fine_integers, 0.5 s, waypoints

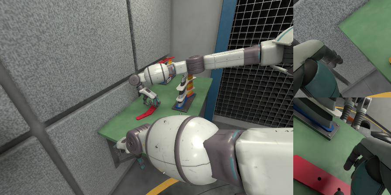R 805 -388 844, 0 0 -100, -90 44 0, 34, tips 23 20 139, 23 96 141, 9 55 93. L 899 95 864, -1 0 -100, -83 56 1, 119, tips 21 14 152, 34 -128 154, 9 -130 155. Base. Camera 757 496 1422, 8 -87 -49, -100 -5 -8
80531,-38835,84352,16549,-26681,-72,3448,2316,2042,13885,2339,9593,14086,880,5466,9305,89924,9528,86357,14729,-27709,-80,11900,2138,1393,15167,3367,-12825,15421,915,-13032,15495,0,0,0

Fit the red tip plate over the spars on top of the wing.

80783,-39313,80398,16643,-26618,-65,3441,2291,2008,13920,2328,9572,14054,841,5429,9331,89945,9510,86324,14725,-27707,-83,11900,2189,1423,15228,3377,-12983,15396,896,-13082,15495,12,-6,0
